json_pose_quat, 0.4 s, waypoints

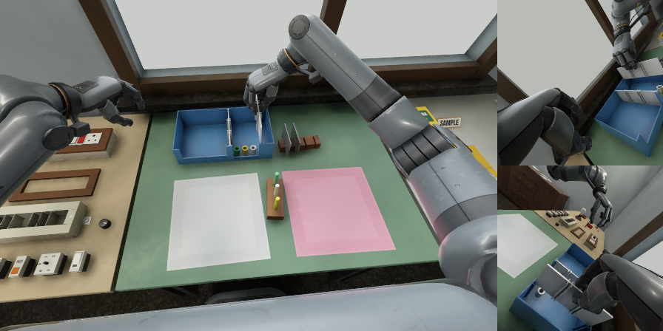R 624 -83 915, -1 10 -99, -4 99 10, 0, tips 16 40 123, 24 54 125, 6 54 124, -14 42 56. L 564 237 982, 29 -16 -94, -83 44 -33, 30, tips 17 -23 124, 26 -70 125, 6 -70 124, -13 -41 67. Base. Camera 122 -7 1363, 56 -5 -83, -9 -100 0
{"right": {"position": [0.624, -0.083, 0.915], "rotation": [0.003, 0.019, -0.998, -0.051], "gripper": 0.000, "thumb": [0.016, 0.040, 0.123], "index": [0.024, 0.054, 0.125], "middle": [0.006, 0.054, 0.124], "ring": [-0.014, 0.042, 0.056]}, "left": {"position": [0.564, 0.237, 0.982], "rotation": [0.085, -0.508, 0.844, -0.146], "gripper": 0.030, "thumb": [0.017, -0.023, 0.124], "index": [0.026, -0.070, 0.125], "middle": [0.006, -0.070, 0.124], "ring": [-0.013, -0.041, 0.067]}, "base": [0.000, 0.000, 0.000]}

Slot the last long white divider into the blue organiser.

{"right": {"position": [0.625, -0.082, 0.909], "rotation": [0.003, 0.019, -0.999, -0.051], "thumb": [0.020, 0.058, 0.115], "index": [0.023, 0.044, 0.121], "middle": [0.006, 0.045, 0.120], "ring": [-0.013, 0.042, 0.056]}, "left": {"thumb": [0.017, -0.024, 0.124]}}
